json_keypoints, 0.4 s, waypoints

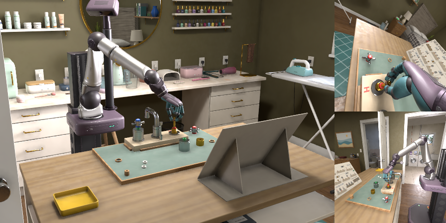R 488 307 131, 0 0 -100, 58 81 0, 12, tips 15 31 125, 25 58 126, 7 59 125, -10 40 60, -21 40 54. Base. Camera 2002 -533 674, -85 45 -28, 47 89 1
{"arm": {"points": [487.3, 307.3, 250.6, 478.4, 294.5, 130.5, 497.1, 320.5, 130.6], "thumb": [14.8, 31.4, 124.6], "index": [24.6, 57.7, 126.5], "middle": [6.7, 59.2, 125.2], "ring": [-9.5, 40.3, 60.3], "little": [-21.2, 39.5, 54.4]}, "base": [0.0, 0.0, 0.000]}

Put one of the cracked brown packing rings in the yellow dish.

{"arm": {"points": [487.6, 307.8, 277.3, 481.9, 299.7, 157.3, 493.6, 316.0, 157.3], "thumb": [16.8, 40.6, 122.4], "index": [23.0, 51.9, 124.8], "middle": [6.1, 55.5, 124.0], "ring": [-10.5, 41.3, 57.9], "little": [-21.3, 41.0, 52.3]}}
